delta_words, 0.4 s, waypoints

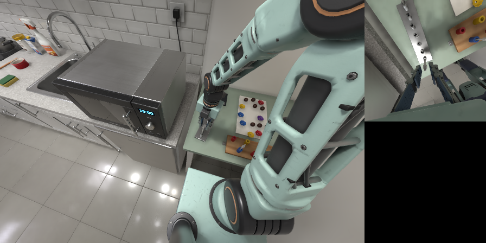R 115 574 340, 1 100 0, 85 -1 -53, 26. Camera 722, 0 85 53, 100 0 0

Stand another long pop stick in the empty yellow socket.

R down 14
